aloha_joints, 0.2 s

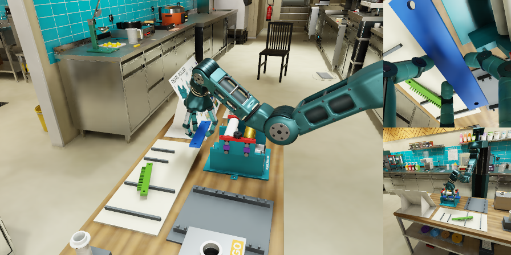R joints -13 44 81 -25 -93 -143, 626 84 142, 1 4 -100, -85 53 1, 43, tips 0 -28 151, 30 17 152, -24 14 151. Torso joints 680. Base. Camera 69 715 603, 60 -65 -47, -74 -67 -3
[-0.229, 0.765, 1.415, -0.443, -1.630, -2.492, 0.29, 0.000, -0.028, 0.151, 0.030, 0.017, 0.152, -0.024, 0.014, 0.151, 0.680, 0.000, 0.000, 0.000]

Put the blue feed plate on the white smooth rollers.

[-0.148, 0.757, 1.562, -0.436, -1.750, -2.610, 0.19, 0.000, -0.023, 0.150, 0.016, 0.009, 0.147, -0.016, 0.009, 0.148, 0.680, 0.000, 0.000, 0.000]
